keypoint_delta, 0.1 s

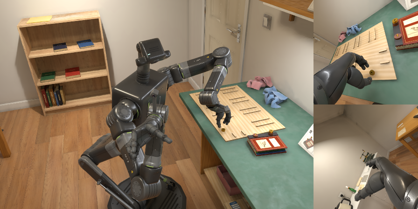R -49 565 694, 38 -4 -92, -92 0 -38, 96, tips 15 -12 123, 21 106 124, 4 106 125, -13 107 122, -28 104 102. L 300 898 1261, 0 100 0, -78 0 -62, 32, tips 15 -23 124, 24 -70 125, 6 -71 125, -10 -40 66, -22 -39 59. Base. Camera 955, -3 51 86, 100 6 0

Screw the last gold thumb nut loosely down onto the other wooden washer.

R500500500500500500500500500 L501502501497501497505501502t500500500i500500500m500500500r500500500l500500500 B500500500
